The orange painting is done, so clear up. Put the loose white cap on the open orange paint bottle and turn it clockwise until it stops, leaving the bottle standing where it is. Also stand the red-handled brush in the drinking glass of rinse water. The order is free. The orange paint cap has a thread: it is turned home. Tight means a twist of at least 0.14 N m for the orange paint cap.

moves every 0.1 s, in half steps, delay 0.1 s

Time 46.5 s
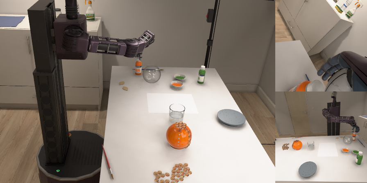C531 R509698700500600500453500588038t513514605i517565605m503564606r489565602l477567592e496652620

R499498501
Rt500506500i500495500m500494500r500495500l500494500
R499498501
Rt500506500i500495500m500494500r500495500l500495500
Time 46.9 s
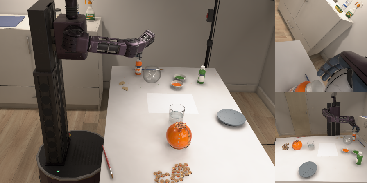C531 R509698700500600500453500588032t513517605i517562605m503561606r489562602l477564592e496651620

Rt500505500i500495500m500494500r500495500l500495500
Rt500505500i500496500m500494500r500495500l500495500
Rt500505500i500496500m500494500r500495500l500495500
Rt500499499i500495500m500499499r500495500l500495500
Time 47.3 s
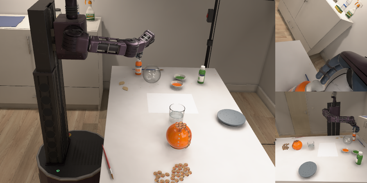C531 R509698700500600500453500588021t513522605i517557605m503555606r489556602l477557592e496651620

Rr500495500l500495500
Ri500495500r500495500l500495500
Rt500505500i500499500m500498500
Rt500510498i500498499m500497499
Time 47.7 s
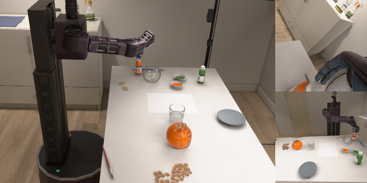C531 R509698700500600500453500588021t513520604i518552606m503555605r489550602l477551592e496651620

hold
R500500500i500496499m500496499r500499500l500499500
Rt500506499
Rr500499500
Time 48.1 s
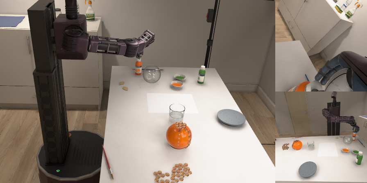C531 R509698700500600500453500588014t513526603i518552605m503553605r489548602l477550592e496651620

hold
hold
Rt500505499
R499508501t501506498i500497499
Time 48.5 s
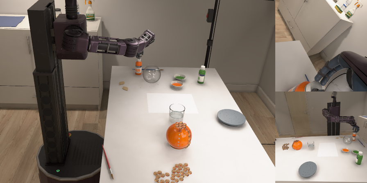C531 R509698700500600500453500588013t513526604i518551605m503553605r489548602l477549592e496651621

R499514501t501507498
R500520500t501508498i500496499m501497499
R500524500t501510498m501496499
R500528500t501511497i499495498
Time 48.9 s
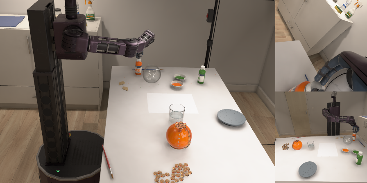C531 R509698700501600500453500588013t513526603i518551605m503553605r489548602l477549592e496652621

R500532500499506501500
R500534500499536501500t501513496i499494498
R501536501499568501500
R501536501499588501500t502515495i500493497m500494498
